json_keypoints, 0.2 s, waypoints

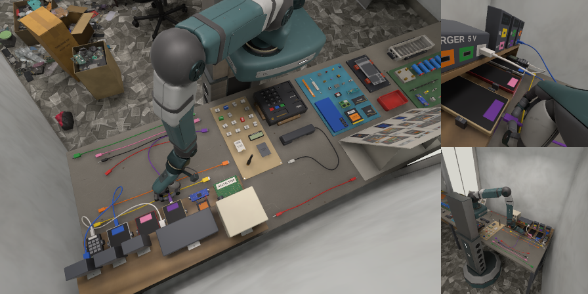R 327 -449 831, 41 -3 -91, -1 -100 3, 2, tips 18 34 107, 19 56 109, 7 45 63. Base. Camera 520 -355 1690, -33 18 -93, 40 92 3
{"arm": {"points": [278.0, -446.1, 940.2, 327.0, -438.6, 830.3, 326.9, -460.2, 830.9], "thumb": [17.6, 34.0, 106.8], "index": [18.6, 56.3, 108.7], "middle": [6.8, 44.9, 62.9]}, "base": [0.0, 0.0, 0.000]}

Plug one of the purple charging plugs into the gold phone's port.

{"arm": {"points": [279.4, -446.5, 940.0, 328.4, -439.8, 830.2, 328.2, -459.8, 830.8], "thumb": [20.7, 56.0, 92.6], "index": [23.5, 34.4, 91.7], "middle": [6.8, 44.9, 63.0]}, "base": [-0.1, 0.0, 0.000]}
